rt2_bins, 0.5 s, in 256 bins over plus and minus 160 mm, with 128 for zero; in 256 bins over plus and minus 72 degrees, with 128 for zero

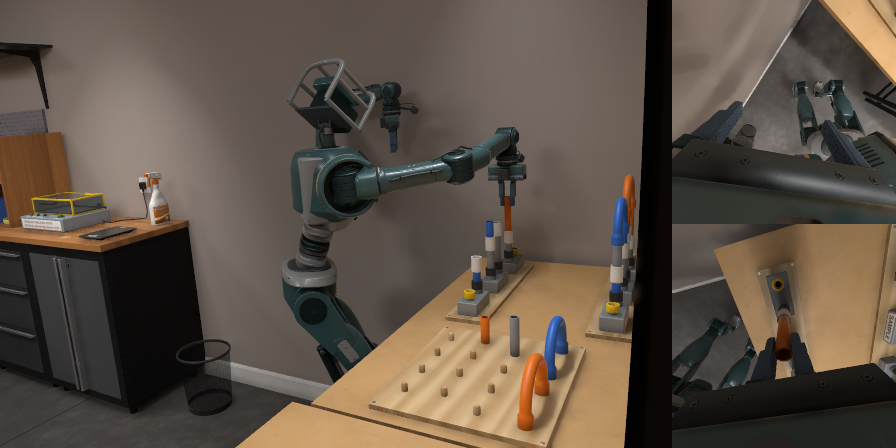R 584 -83 236, 0 -1 -100, 77 -63 1, 20. L 302 269 412, 0 -1 -100, -27 -96 1, 110. Base. Camera -176 -1790 585, 11 97 -21, 99 -13 -8

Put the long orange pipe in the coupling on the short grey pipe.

0 128 127 118 128 128 128 254 128 128 128 128 128 128 0 128 128 128
